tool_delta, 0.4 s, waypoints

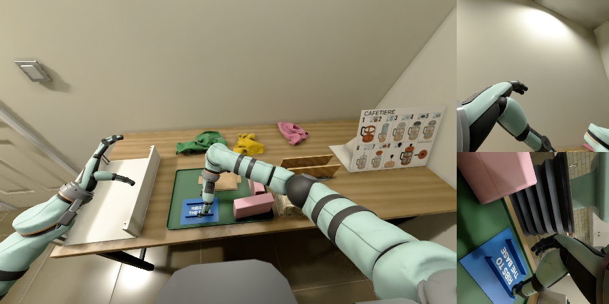R -99 559 256, -47 88 -4, 9 0 -100, 69, tips 12 -1 104, 17 80 105, 3 80 105. L -273 324 274, 82 25 52, 24 67 -71, 81, tips 13 24 94, 18 -105 93, 4 -106 94. Base. Head -4 43. Camera 1444, 0 73 69, 100 -1 0

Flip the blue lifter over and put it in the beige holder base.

R505499523500500500499t500500500i500499500m500500500 L500500500t500504497i500498498m500498500 B500500500
